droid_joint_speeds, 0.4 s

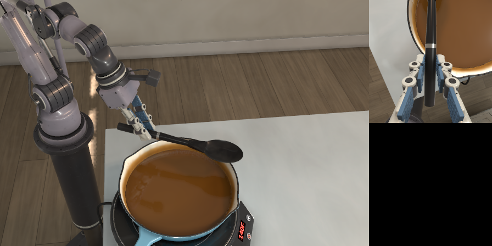R joints 49 -34 89 12 68 151, 233 -196 172, 39 -16 -91, -38 -93 0, 17. Camera 227 -806 818, 11 69 -72, 99 -12 3

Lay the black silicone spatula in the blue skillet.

[0.28, 0.13, 0.18, -0.07, -0.03, 0.15, 1.00]
